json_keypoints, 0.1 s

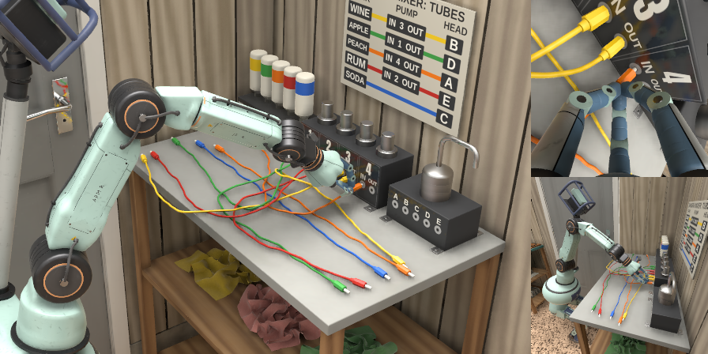R 671 -119 56, 73 0 -68, 34 -87 36, 0, tips 0 -5 148, 6 5 149, -6 3 148. Base. Camera -453 -1343 975, 51 71 -48, 82 -58 1
{"arm": {"points": [583.1, -119.6, 137.5, 667.6, -110.5, 52.2, 674.4, -127.9, 59.5], "thumb": [0.0, -5.3, 147.9], "index": [5.9, 4.7, 148.5], "middle": [-6.4, 3.3, 148.4]}, "base": [0.0, 0.0, 0.000]}

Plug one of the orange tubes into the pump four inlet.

{"arm": {"points": [584.2, -122.5, 137.4, 668.9, -110.2, 52.7, 675.7, -127.9, 59.2], "thumb": [0.0, 3.9, 143.5], "index": [-5.2, -3.3, 141.9], "middle": [6.4, -3.9, 141.9]}}
